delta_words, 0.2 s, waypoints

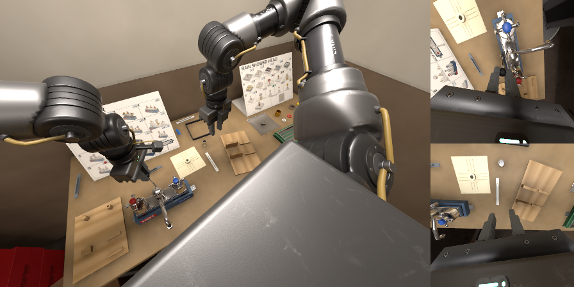R 2 410 386, 0 100 0, 72 0 70, 29. L -229 435 205, 3 100 1, -1 1 -100, 13. Base. Camera 642, 0 79 61, 100 0 0

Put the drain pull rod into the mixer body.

R right 0 tipaway 0 L right 1 down 15 near 1 tipnear 1 close 7 B500500500
